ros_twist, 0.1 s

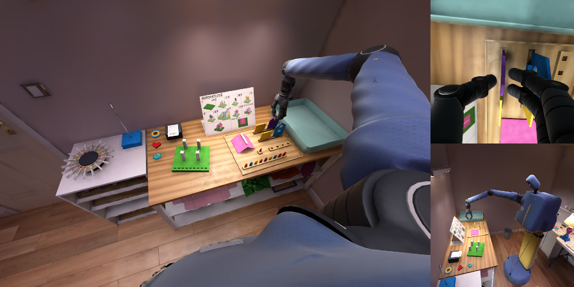R 795 -788 146, 0 -1 -100, -100 7 0, 18, tips 0 -21 176, 15 19 178, -15 20 178. Base. Head -22 50. Camera 129 -39 912, 59 -24 -77, -37 -93 0

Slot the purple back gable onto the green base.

twist: {linear: {x: -0.002, y: -0.005, z: -0.021}, angular: {x: 0.00, y: 0.00, z: 0.00}}
gripper: {position: 0.018}
thumb: {thumb_x: 0.000, thumb_y: 0.000, thumb_z: 0.000}
index: {index_x: 0.000, index_y: 0.000, index_z: 0.000}
middle: {middle_x: 0.000, middle_y: 0.000, middle_z: 0.000}
cmd_vel: {linear: {x: 0.000, y: 0.000}, angular: {z: 0.00}}
head: {pan: 0.00, tilt: 0.00}
